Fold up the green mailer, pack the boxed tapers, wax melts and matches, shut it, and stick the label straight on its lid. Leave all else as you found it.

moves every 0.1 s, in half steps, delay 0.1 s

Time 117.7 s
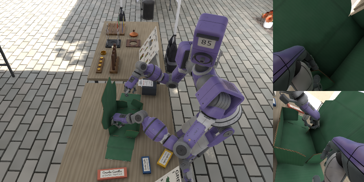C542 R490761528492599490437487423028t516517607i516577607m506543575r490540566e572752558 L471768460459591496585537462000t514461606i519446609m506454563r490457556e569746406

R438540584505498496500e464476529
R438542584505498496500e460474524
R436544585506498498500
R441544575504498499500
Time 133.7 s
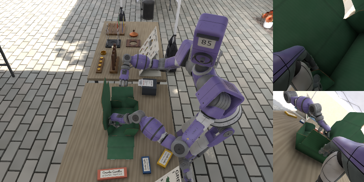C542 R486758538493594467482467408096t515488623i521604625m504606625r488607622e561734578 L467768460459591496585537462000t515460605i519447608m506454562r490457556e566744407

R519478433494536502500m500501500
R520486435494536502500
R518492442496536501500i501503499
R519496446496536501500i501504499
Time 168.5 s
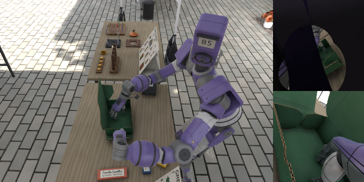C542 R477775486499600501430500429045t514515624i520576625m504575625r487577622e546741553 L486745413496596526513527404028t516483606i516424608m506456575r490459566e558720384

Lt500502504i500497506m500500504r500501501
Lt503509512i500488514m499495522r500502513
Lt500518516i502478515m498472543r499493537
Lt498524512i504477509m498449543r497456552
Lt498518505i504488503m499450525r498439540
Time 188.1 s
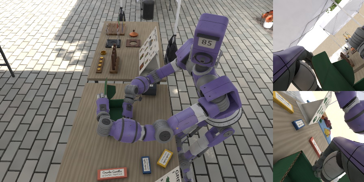C542 R486756451457585470520476405000t512540623i522546624m504552625r487550621e538736547 L460715455477570568500569428074t523499624i519410625m504410625r488409621e537713410

Ri502506501 L506510510476518527500t486495500i503499501
Ri502506501 L505512512471514528500t484495499
L503514513468512528500t483496499
L503516513468510528500t481496499
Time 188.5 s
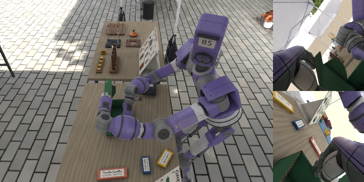C542 R486756451457585470520476405000t512540623i522546624m504552625r487550621e538736547 L462717457470576558480555419072t522497624i518409625m504410625r488409621e537712409

L502516511471506528500t481497499i504499501
L501518510470502529500t482497498i505500500
Ri502506501 L502520509470500529500i505501500
Ri502506501 L499518508470498529500t489500498i505501500
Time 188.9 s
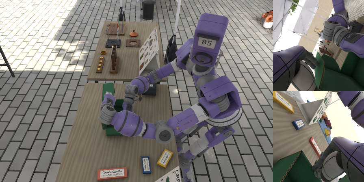C542 R486756451457585470520476405000t512540623i522547624m504552625r487550621e538736547 L463719458456579543470532410070t511495624i521408625m504410625r488409621e539716406

Ri502506501 L499518508473496526500t492500499
Ri502506501 L498512504483498517500t495501500i502502501
Ri502506501 L497504500495502504500t498500500
Ri502506501 L503486492502504490500t500501500
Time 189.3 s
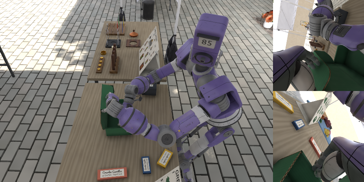C542 R486756451457585470520476405000t512540623i522547624m504552625r487550621e538736547 L463721459444577531468514406071t507495624i523408626m504410625r488409621e542718405

Ri502506501 L511468485508504479500t501501500i500502500
Ri502506501 L517458480510504475500t503501500
Ri502506501 L518458481510504472500t506501501i499503500
Ri502506501 L518458481510504472500t507501501
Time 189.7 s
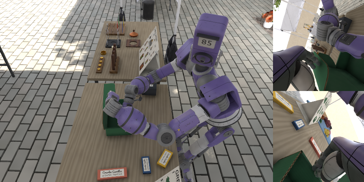C542 R486756451457585470520476405000t512540623i522547624m504552625r487550621e538736547 L467714456456582537469525408072t509496624i523409626m504410625r488409621e539713404

Ri502506501 L515458481512502474500t505498501i498502500m500503500r500503500
Ri502506501 L510468484512492474500t503492500i498506500m500508500r500509500
Ri502506501 L504476486512480474500t501491500i499510500m500512500r500513500
Ri502506501 L501484486512476474500t500491500i500510500m500511500r500511500
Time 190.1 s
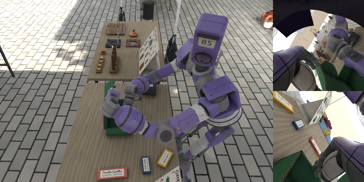C542 R486756451457585470520476405000t512540623i522547624m504552625r487550621e538736547 L472706453472586543478538410062t515492625i521415626m504415626r488415621e538709402

Ri502506501 L499488480512476474500t500492500i500504500m500505500r500505500
Ri502506501 L496494477513476473500t500498500i500504500m500502500r500502500
Ri502506501 L492498475513476473500t500497500e511504480
Ri502506501 L490500474512476474500t500499499i500503499m500502499
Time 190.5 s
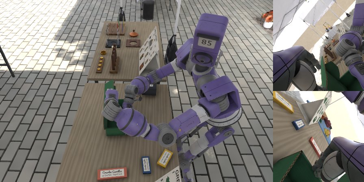C542 R486756451457585470520476405000t512540623i522547624m504552625r487550621e538736547 L472703448482586547506549413046t515485625i521423626m505423626r488423621e540711399

Ri502506501 L489504470512476474500t500493499i500505499m500503499
Ri502506501 L488510468512476474500t500499500i500499500m499500500
Ri502506501 L484512466512476474500i500498500
Ri502506501 L482516468512476474500
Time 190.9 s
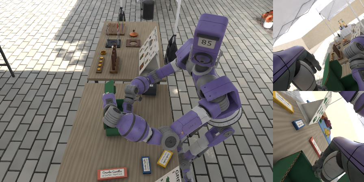C542 R486756451457585470520476405000t512540623i522547624m504552625r487550621e538736547 L471703443489585551528552420041t515481624i521425625m504425625r488423621e543712396

Ri502506501 L481520466513476473500
Ri502506501 L480524465513476473500
Ri502506501 L478528466512476474500
Ri502506501 L477532467512476474500
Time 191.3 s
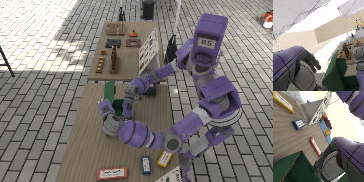C542 R486756451457585470520476405000t512540623i522547624m504552625r487550621e538736547 L467708435497581559555550433043t515482625i521424625m504424625r488423621e545713394

Ri502506501 L475534469510474472500
Ri502506501 L474536470510476472500
Ri502506501 L472540471512476474500
Ri502506501 L472544474512476474500
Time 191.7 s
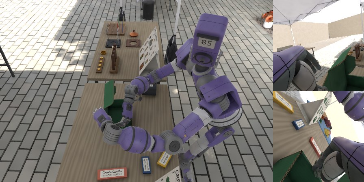C542 R486756451457585470520476405000t512540623i522547624m504552625r487550621e538736547 L463715429502575566575542449043t515482625i521424625m504424625r488423621e546715393

Ri502506501 L472548477512476474500
Ri502506501 L469550479512474474500
Ri502506501 L470548484510476475500
Ri502506501 L479532492507486483500
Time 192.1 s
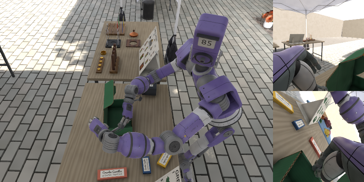C542 R486756451457585470520476405000t512540623i522547624m504552625r487550621e538736547 L457725425504569572590529468043t515482625i521424625m504424625r488423621e546716394

Ri502506501
Ri502506501
Ri502506501
Ri502506501 L495508497500498497500
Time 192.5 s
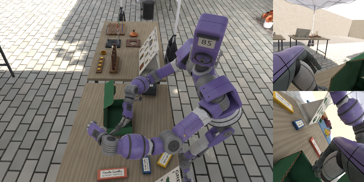C542 R486756451457585470520476405000t512540623i522547624m504552625r487550621e538736547 L456726425504568573591527470043t515482625i521424625m504424625r488423621e546716394

Ri502506501 L483526496504490489500
L472548495508480479500
Ri502506501 L468560496512476474500
L467562502512476474500
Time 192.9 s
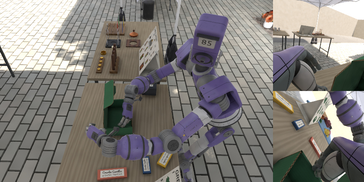C542 R486756451457585470520476405000t512540623i522547624m504552625r487550621e538736547 L452734424504563577597516482043t515482625i521424625m504424625r488423621e544716397

L467566508512476474500
Ri502506501 L468562509510478475500
L478542508507484483500
L490516504
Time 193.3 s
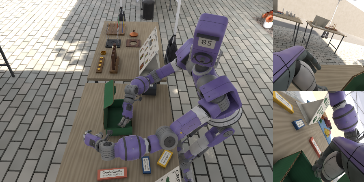C542 R486756451457585470520476405000t512540623i522547624m504552625r487550621e538736547 L447745426502557582600501497043t515482625i521424625m504424625r488423621e541716402

Ri502505501 L496506498
hold
L496502501
L500504516
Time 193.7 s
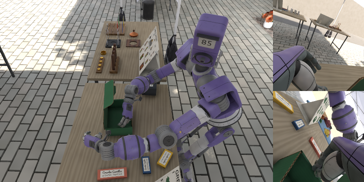C542 R486756451457585470520476405000t512540623i522547624m504552625r487550621e538736547 L446745427501557582600500499043t515482625i521424625m504424625r488423621e541716402

L506506532
L509506540
L510504536
L526506527
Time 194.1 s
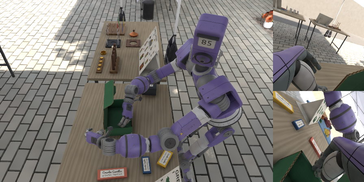C542 R485756451458585470520476405000t512540623i522546624m504552625r487550621e538736547 L450746435501557582600500499043t515482625i521424625m504424625r488423621e546723402

L544506517e550542472
L551504516
L547504520
L538502528502502499500
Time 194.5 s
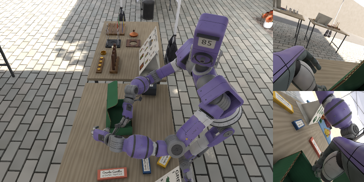C542 R486756451458585470520476405000t512540623i522546624m504552625r487550621e538736547 L459746438501557582600500499040t514479624i521424625m504424625r488423621e556731397

L527498534t502505500
L511496543t503507500
L497494548t503503500i500502500m500503500r500502500
L488492550t502498500i500501500m500501500r500503500
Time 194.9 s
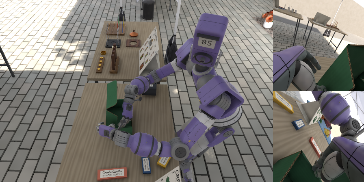C542 R486756451457585470520476405000t512540623i522546624m504552625r487550621e538736547 L463745446502557582600500498042t513481624i521424625m504424625r488424621e559734398

L482492550t503491500i500504500m500502500r500505500
L480494544t503481497i500509499m501504499
L479494537t504479495i500511498m501506498r500503500
L482494531t503491498i500504499m500503499r500502500
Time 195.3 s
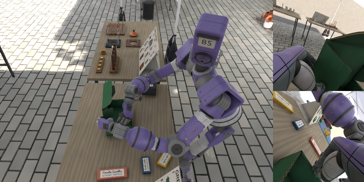C542 R486756451457585470520476405000t512540623i522546624m504552625r487550621e538736547 L460743456502557582600500498022t513467622i521431624m504429624r488429621e555734402

Ri502506501 L485496526t502495499i500505499m500504500r500505500
L489500520t502497500i500505499
L489502515t501495499i500506499m500503500r500504500
L491502511t501492498i500506499m500503499r500503500
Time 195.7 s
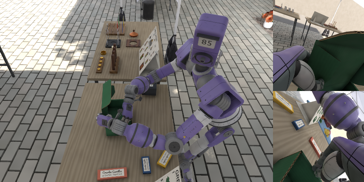C542 R486756451457585470520476405000t512540623i522546624m504552625r487550621e538736547 L459743460502557582600500498013t514463621i521437623m504433624r488434621e553733405

Lt501494499i500504500
L499502493t501500500i500499500m500500501r500499500
L503502479t500504501i500497500m500497501r500497500
L506502458t500505501i500497500r500497500
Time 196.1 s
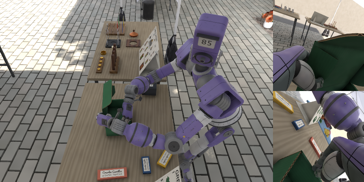C542 R485756451457585470520476405000t512540623i522546624m504552625r487550621e538736547 L459742459502557582600500498014t515464622i521435624m504434624r488434621e554733404

L510500438t500503500i500497500m500496500r500497500
L511498421t500502500i500497500m500497500r500497500
L509496413t500508500i500494500m500494500r500493500
L504500441t500512501i500492501m500495500r500493500
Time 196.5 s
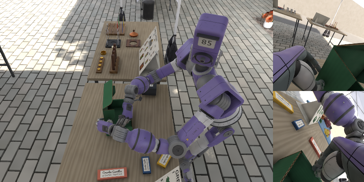C542 R485756451457585470520476405000t512540623i522546624m504552625r487550621e538736547 L462741443501557582600500498024t514469622i521431624m504429624r488429621e557732397

Lt500512502m500496501
Lt500508502i500497501m500498501
L496502501r500499500
Lt501502500m500499500
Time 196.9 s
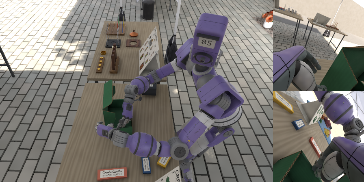C542 R485756451457585470520476405000t512540623i522546624m504552625r487550621e538736547 L462741441502557582600500498041t514481624i521424625m504425625r488424621e558732396

hold
R500540506i502506501 L497504497498502501500t500502500i500499500m500498500r500499500
R500512506t501500500i502509502m500502500r500503500 L503508482492512507500t500507500i500493500m500493500r500493500
R498480504t501494500i502513502m500506500r500507500 L508514464486522512500t500513500i500487500m500488500r500488500
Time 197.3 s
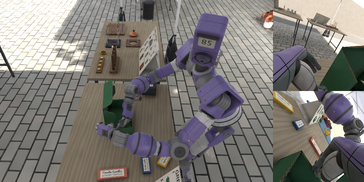C542 R485756452459587472519478404000t512540623i522550626m504553625r487552621e537736548 L462742439504560580600503492051t515486624i521420625m504419625r488419622e557731395

R500468500t501490501i502516503m500508501r500508500 L513516454483528514500t500516500i500484500m500485500r500484500
R503470503500502500500t501491501i501513501r500508500 L516514454479530516500t500512500m500489500
R508482527500514494500i499505499 L519516457479530516500
R513488555501526489500t501499500 L517518459481530514500
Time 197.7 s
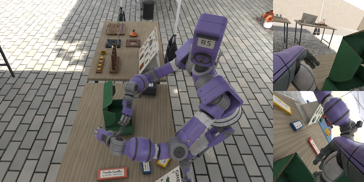C542 R486750454459587474515478404016t513531624i523564627m504560626r487561621e536734549 L466746430512570570595511473078t515500624i521407625m504407625r488406622e555727393

R515488569500534484500i498498499 L517518456481530514500
R516488571500536484500t501501501 L517516456480530517500
R518488569500536484500 L517518456480530517500
R517490568501534483500 L519518457481530514500
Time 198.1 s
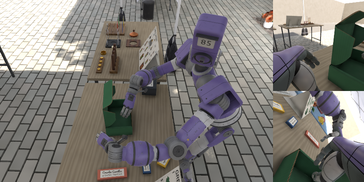C542 R490747469463592484487478403015t514531624i522562626m504560626r487561621e543735560 L469750420517581556585517450079t515500624i521406625m504406625r488406621e552722391

R516490571500534482500t501501500 L517516456481530514500
R516490571500534482500i500499500 L517518456479530516500
R515490572501536483500t501502500e530498537 L519518457479530516500
R515488569501536483500 L519518457481530514500
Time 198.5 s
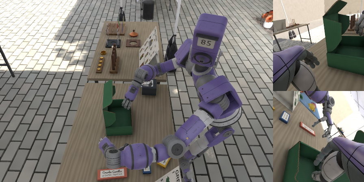C542 R494745485473596492460481410013t515532624i522561626m504560626r487561621e549734569 L473753409517590539569517430079t515500624i521406625m504406625r488406621e550717389

R515488569501534483500t500501500 L519518457482530516500
R515488572501534483500 L519518457480530517500
R515490569500534484500 L519516457479530516500
R515490572500536484500 L520518456479530516500
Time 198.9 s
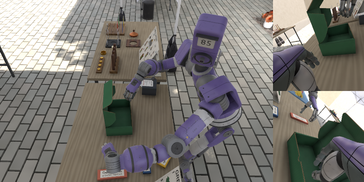C542 R498742502484599498433488427012t515533624i522561626m504560626r487561621e555731577 L478758398512597520547512413079t515500624i521406625m504406625r488406621e549713388

R516488573501536483500 L520518456481530514500
R516488571501534483500 L520518459481530514500
R515490572501534483500 L519518457479530516500
R514490568501532483500 L520518459482528516500
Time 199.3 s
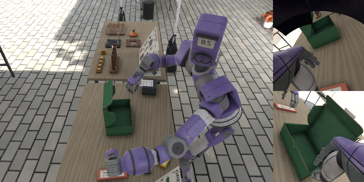C542 R502740518496600500416497446012t515533624i522561626m504560626r487561621e562725586 L481762388503600504526503403079t515500624i521406625m504406625r488406621e550712385

R508492543501522489500 L515512474489518509500
L506506489495508504500
R500502503
R500502500
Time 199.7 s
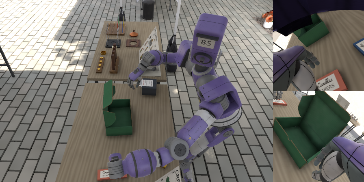C542 R503739522500600500412500452012t515533624i522561626m504560626r487561621e564723589 L482763385500600501519501402079t515500624i521406625m504406625r488406621e552712384

hold
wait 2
R500500500 L503500503
hold
hold
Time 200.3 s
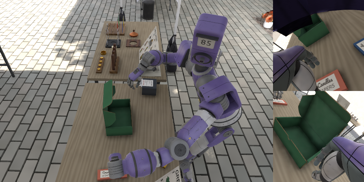C542 R503739522500600500412500452012t515533624i522561626m504560626r487561621e563723589 L483763386500600501520501402079t515500624i521406625m504406625r488406621e553713383

hold
L501530502t500496500i500504500m500504500r500504500
L501560504t500495501m500501500
L501564504t500498500m500502500r500502500
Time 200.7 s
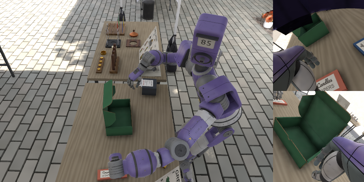C542 R503739522500600500412500452012t515533624i522561626m504560626r487561621e564723589 L483767386500600501520501402075t515498624i521409625m504408625r488408621e552714385

L498548501t500498500i500502500r500501500
L500526500t500494500i500504501m500502500
L500510500t500499500i500499500
Lt500501500i500498500
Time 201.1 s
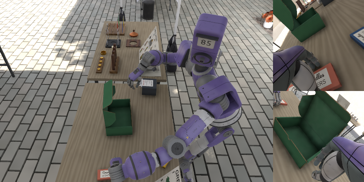C542 R503739522500600500412500452012t515533624i522561626m504560626r487561621e563723589 L483776386500600501520501402068t515494625i521412626m504409625r488409621e550715388

Lt500499500i500501500m500503500r500503500
Lt500492500i500509500m500508500r500509500
Lt500489500i500511500m500512500r500512500
Lt500490500i500511500m500512500r500512500
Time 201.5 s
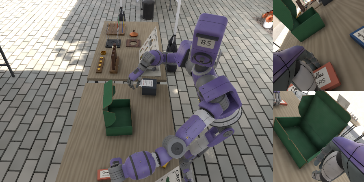C542 R503739522500600500412500452012t515533624i522561626m504560626r487561621e564723589 L483776386500600501520501402055t515488625i521418626m504418626r488418621e550715388

Lt500497500i500505500m500505500r500501500
Lt500499500i500500499m500500499r499500500
Lt500493499i500501499m500500499r500501500
Lt500488498i500504499m500502499
Lt500488499i500505500
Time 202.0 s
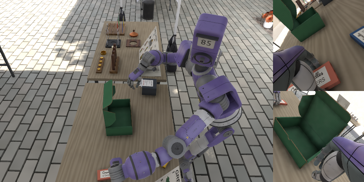C542 R503739522500600500412500452012t515533624i522561626m504560626r487561621e564723589 L483776386500600501520501402053t515488625i521421625m504420625r487420622e550715388

Lt500488499i500507500m500505500
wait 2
Lt499488499m500504499
R498500504t500498500i499501500m500502500r500502500 L500496500
R488502526500504500500t500492500i499507500m500508500r500507500 L500480500
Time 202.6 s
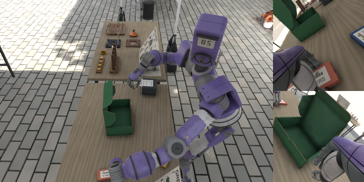C542 R503739522500600500412500452012t515533624i521561626m504560626r487561621e564723589 L483776386500600501520501402051t515487624i521421625m504421626r488420622e550715388

R475504551500506500500t500487500i500512500m500513500r500510500 L501464504500498500500
R473504558500506500500t500484500i500516500m500516500r501511500 L510462526500494500500e540518470
R477504552500506500500t500483500i500517500m500517500r501513501 L521464551499490498500
R482504540500506500500t500482500i500517500m500516500r500515501 L528466569500486500500
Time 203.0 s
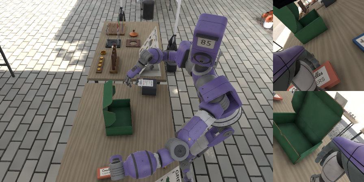C542 R499740532500600500410500456043t515518625i521576626m504576626r488573621e569719593 L484769390500600500523500403051t515487624i521422625m504421626r488420622e558719382

R488502523t500482499i500517499m500517499r500517501 L527460580501482502500
Rt500482499i500517499m500518499r500520500 L528456587502478499500
Rt500484498i500513499m500517499r500518499 L524456588502474499500
Rm500511500 L521460588503472500500
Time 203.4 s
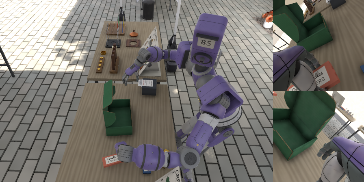C542 R497740536500600500409500457093t515493624i521601625m504601625r488600623e570718594 L491759410500600500539500408051t515487624i521422625m504421626r488420622e568724378

Ri500505499r500507499 L519460589503470500500
L517460586500470500500
L513464584500468500500
L510466581503466500500
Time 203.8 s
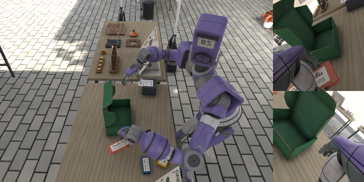C542 R497740536500600500409500458096t515488623i521606624m504606625r488606622e570718594 L495752426500600499556500417051t515487624i521422625m504421626r488420622e570727380

L507468581503466500500
L504474568502470499500
L502486536
L501496510501496502500
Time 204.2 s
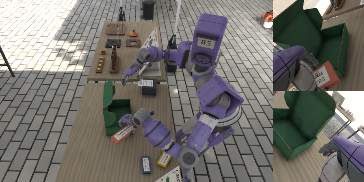C542 R497740536500600500409500458096t515488623i521606624m504606625r488606622e570718594 L496746442500600501574500433051t515487624i521422625m504421626r488420622e566730385

hold
L500500497500500500500
R500500500 L500500500
hold
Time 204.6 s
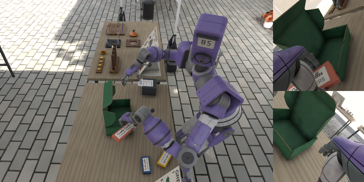C542 R497740536500600500409500457096t515488623i521606624m504606625r488606622e570718594 L496746442500600501574501433051t515487624i521422625m504421626r488420622e566730385

hold
hold
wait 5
L499492530500484500500
L499484562500470500500
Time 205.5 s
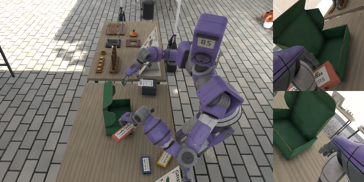C542 R497740536500600500409500457096t515488623i521606624m504606625r488606622e570718594 L496746442500600501575500434051t515487624i521422625m504421626r488420622e565730386

L498480576500464500500
L495484571499464498500
L493490568500466500500
L488496566498466501500
